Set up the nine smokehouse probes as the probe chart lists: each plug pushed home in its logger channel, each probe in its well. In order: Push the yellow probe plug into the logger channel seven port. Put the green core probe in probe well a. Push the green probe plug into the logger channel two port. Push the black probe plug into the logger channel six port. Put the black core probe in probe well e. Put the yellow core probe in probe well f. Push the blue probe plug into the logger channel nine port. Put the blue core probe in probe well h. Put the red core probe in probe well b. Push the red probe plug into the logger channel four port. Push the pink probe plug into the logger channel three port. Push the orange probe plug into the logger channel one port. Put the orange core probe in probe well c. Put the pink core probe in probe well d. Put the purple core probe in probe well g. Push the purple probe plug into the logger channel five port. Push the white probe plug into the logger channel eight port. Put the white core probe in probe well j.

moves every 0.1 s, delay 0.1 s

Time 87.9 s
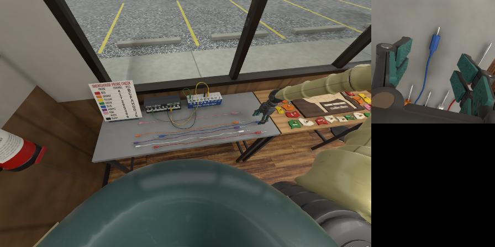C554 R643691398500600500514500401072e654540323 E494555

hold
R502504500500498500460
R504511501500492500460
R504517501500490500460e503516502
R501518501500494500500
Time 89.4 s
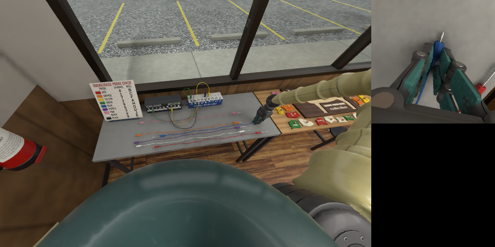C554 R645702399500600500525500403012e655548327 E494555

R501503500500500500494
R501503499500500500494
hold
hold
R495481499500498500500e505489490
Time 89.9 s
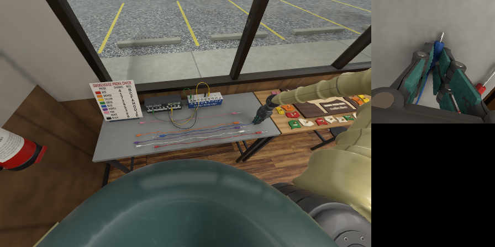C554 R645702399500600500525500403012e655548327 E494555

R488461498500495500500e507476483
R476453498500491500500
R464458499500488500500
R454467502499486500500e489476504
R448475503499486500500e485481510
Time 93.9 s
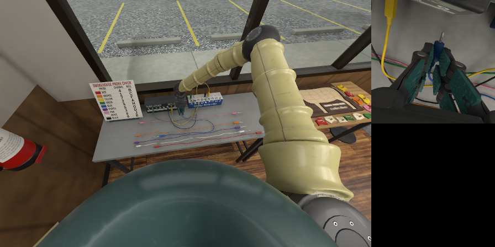C554 R493692419500600500599500514012e568550376 E494555

hold
hold
hold
R495508501
R491514503
R492511508
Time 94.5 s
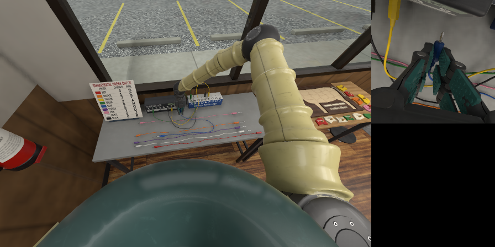C554 R491693419500600500599500514012e565552377 E494555

R496502514e498511502
R498498513500500500500
R499499509
R499499508
R498500506
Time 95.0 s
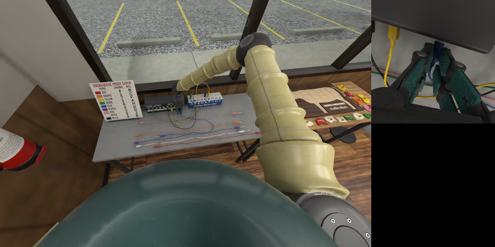C554 R489695425500600499599500514012e564556377 E494555

hold
hold
hold
R499500503
R498500504
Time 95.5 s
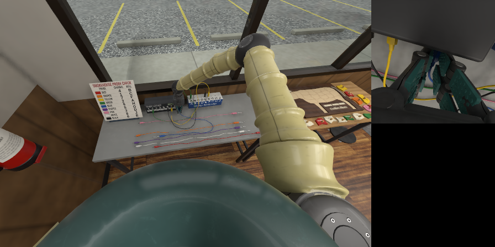C554 R489695426500600500599500514012e564556377 E494555

hold
hold
hold
R498500503
R498500505
R498500507
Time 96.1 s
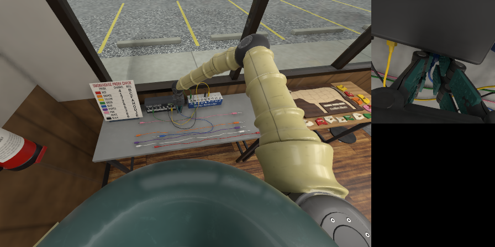C554 R489695427500600499599500514012e563557377 E494555

R497500509
hold
R498500505
hold
hold
R498500503
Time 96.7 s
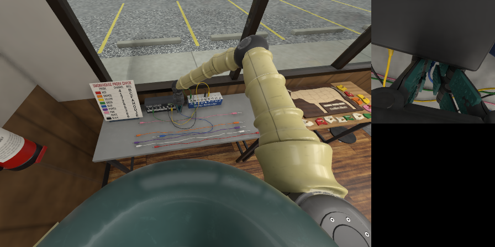C554 R489695428500600499599500514012e563558378 E494555

R498500501501500500510
R499500500501500500508
hold
hold
hold
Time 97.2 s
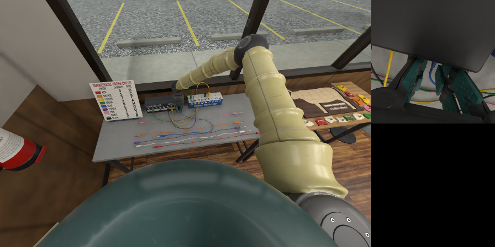C554 R489695428500600500599500514020e563557377 E494555

hold
hold
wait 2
R499500499
hold
hold
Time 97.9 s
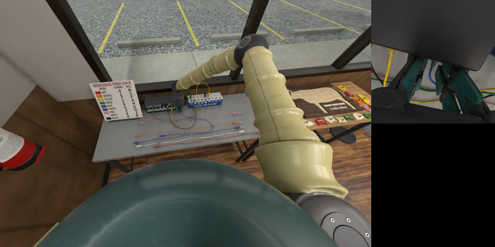C554 R489695428500600500599500514020e563557377 E494555

R500499500
hold
hold
R500478495500497500500e508486498
R500458489500492500500e515471495
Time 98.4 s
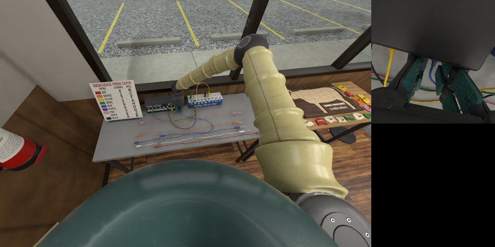C554 R489692427500600500599500516020e564555376 E494555

R497452482500484500500e515465493
R492461474500476500500e513471493
R486473468500472500500e506479495
R482484463499472500500e501484496
R480492459499472500500e494490498
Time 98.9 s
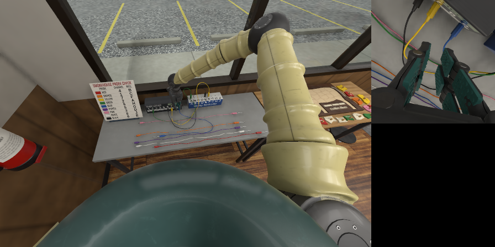C554 R483674413500600500584500555020e569540373 E494555

R479497458500472500500e491493499
R478500458500472500500e488497500
R478501459499472500540e487499501
R478502459499472499540e485500501
R478503459500472500540e483501501
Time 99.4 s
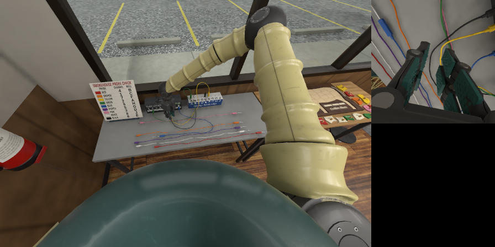C554 R472673391500600500545500589043e562538373 E494555

R478506459500472500529e480502501
R479509460499472500500e479506502
R482519466499472500500e478513503
R486529473500473500500e478519504
R493534484500480500500e485524505
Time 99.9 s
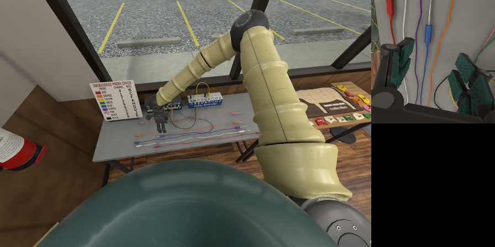C554 R461682372501600500493500600072e550543375 E494555

R497531494500488500500e489523504
R499519499500494500500
R500506500
hold
hold
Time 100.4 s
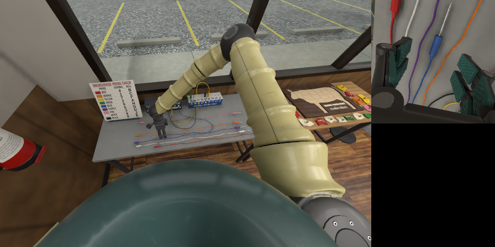C554 R461690370501600500482500598072e547549376 E494555

R502510501500501501460
R502519502500502501460
R502521501500502501460e500518503
R500518500500501500471e498515502
R500515499
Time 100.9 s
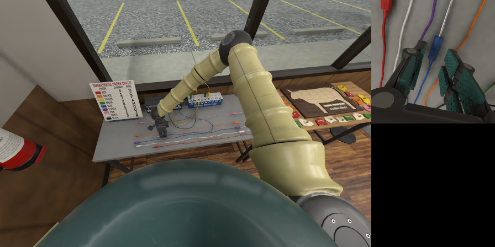C554 R461699371500600500484500599020e546556377 E494555

R499510499
R500506500
R500505500
R500503500
hold
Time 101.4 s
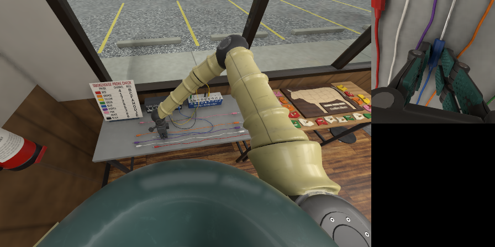C554 R461702371500600500484500599020e544557377 E494555

R500502499500500501490
R500502499500500501490
R500502500500500500490
R500502500500500500493
R500502500500500500493
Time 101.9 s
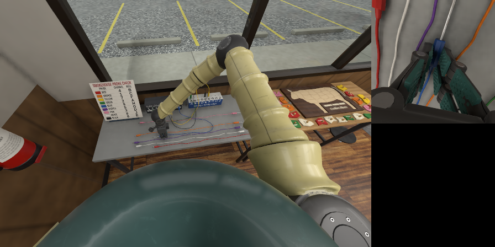C554 R461702371500600500484500599013e545557377 E494555

R500502500500500500494
hold
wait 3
R504484501497505502500e519495501
R508467502493511503500
R512463504489517505500
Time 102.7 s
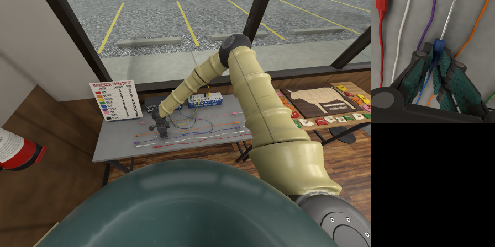C554 R463696371498600496492504600013e552555377 E494555

R513470504486521506500e553501499
R515476507484523507500e558512498
R519479510484523507500e561514495
R521482511483523507500e562518492
R522484511483523507500e559523490
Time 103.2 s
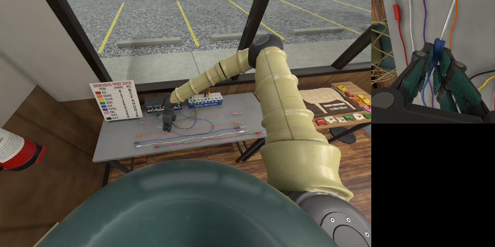C554 R472682375479594474530532590013e581558375 E494555

R523486513483523508500
R524488514482523508500
R524490514482522508500
R524490514483522509500
R524490514483521510500e551533476
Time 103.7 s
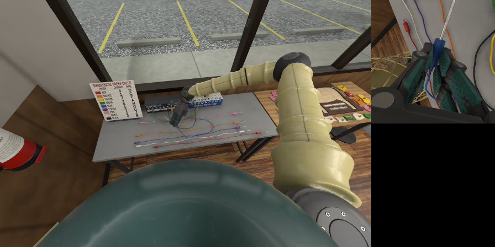C554 R484676382452579461554562557013e609571366 E494555

R524490514482520511500
R525490515482520512500
R524491515482521513500
R524490515482521513500
R524490515482520512500
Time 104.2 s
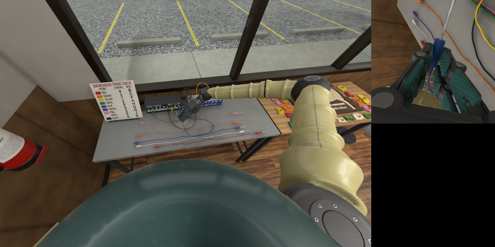C554 R497671389423552463552585512013e632587351 E494555

R524490515483520513500
R524490515483520514500
R525490515483519516500e528531467
R525489515484518517500e525532467
R524488515484519517500e523528467
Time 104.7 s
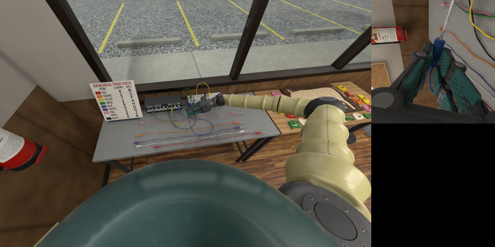C554 R510665397404521482525592470013e646600335 E494555

R524486516484519517500e521525467
R525484515484519517500
R525483515484518517500
R525483516484518517500
R525485516485518518500
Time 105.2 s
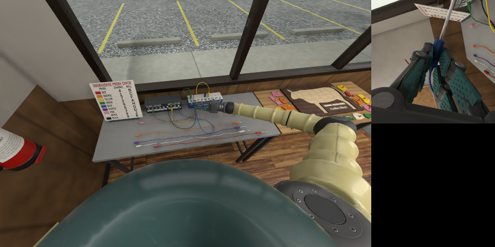C554 R524657406401490514484580442013e656610319 E494555

R525486515485519519500
R525487515485518519500
R525487515486518519500
R526487516486518519500
R526489516485518519500e504521475
